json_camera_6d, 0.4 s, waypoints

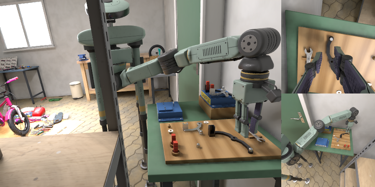R 320 103 498, 9 95 31, -99 12 -9, 26. Base. Camera 1177, -9 -95 -31
{"arm": {"position": [0.320, 0.103, 0.498], "rotation": [0.120, 0.297, -0.947, -0.989, 0.122, -0.087], "gripper": 0.026}, "base": [0.000, 0.000, 0.000]}

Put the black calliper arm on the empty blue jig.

{"arm": {"position": [0.321, 0.145, 0.512], "rotation": [0.121, 0.291, -0.949, -0.989, 0.118, -0.090], "gripper": 0.026}, "base": [0.000, 0.000, 0.000]}
